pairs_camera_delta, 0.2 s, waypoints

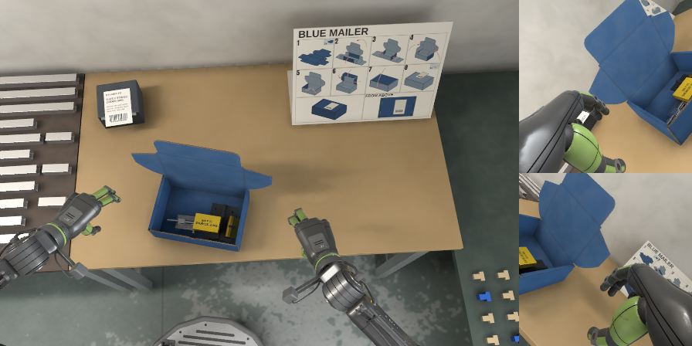R 97 148 1125, -11 6 99, -32 -95 3, 57, tips 15 11 124, 24 82 125, 6 82 125, -10 41 65, -21 39 60. L -372 98 1143, 16 8 98, -48 88 1, 70, tips 15 -4 124, 24 -89 126, 6 -89 126, -10 -40 66, -21 -40 59. Base. Camera 1290, 0 -35 -94

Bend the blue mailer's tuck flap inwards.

R: position x=-1 y=+0 z=+0 rotation rx=-0.1 ry=-0.1 rz=+0.1 grip=+1 thumb thumb_x=+0 thumb_y=+0 thumb_z=+0 index index_x=+0 index_y=+1 index_z=+0 middle middle_x=+0 middle_y=+0 middle_z=+0 ring ring_x=+0 ring_y=+0 ring_z=+0 little little_x=+0 little_y=+0 little_z=+0 | L: position x=+0 y=+0 z=+0 rotation rx=+0.0 ry=+0.1 rz=+0.0 thumb thumb_x=+0 thumb_y=+0 thumb_z=+0 index index_x=+0 index_y=-1 index_z=+0 middle middle_x=+0 middle_y=+0 middle_z=+0 ring ring_x=+0 ring_y=+0 ring_z=-1 little little_x=+0 little_y=+0 little_z=+0 | base forward=-9 left=+45 turn_left=-2.8
